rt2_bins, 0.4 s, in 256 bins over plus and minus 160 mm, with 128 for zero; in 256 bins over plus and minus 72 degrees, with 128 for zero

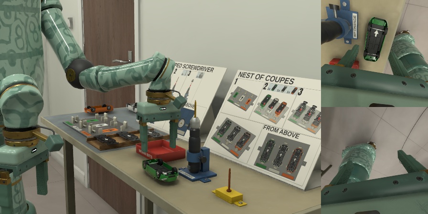R 309 -279 67, -1 0 -100, 0 -100 0, 110. L 486 81 92, 0 0 -100, -75 -67 0, 75. Base. Camera 767 -941 406, -26 95 -19, 97 26 0

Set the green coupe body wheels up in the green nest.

0 128 128 128 128 128 128 0 129 128 85 128 127 129 81 128 128 128
